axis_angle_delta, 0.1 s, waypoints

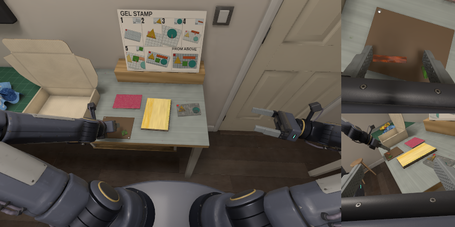R 373 -297 210, 29 95 -7, 90 -30 -32, 110. L 404 314 53, 55 11 -83, 20 -98 1, 78. Base. Camera 44 3 681, 58 3 -81, 5 -100 0

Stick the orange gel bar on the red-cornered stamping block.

right position: 0.0 0.0 0.0; rotation: -0.33 -0.80 -0.50 0.1
left position: -0.5 1.0 -0.3; rotation: 0.30 0.01 0.95 1.2
base: 0.0 0.0 0.0
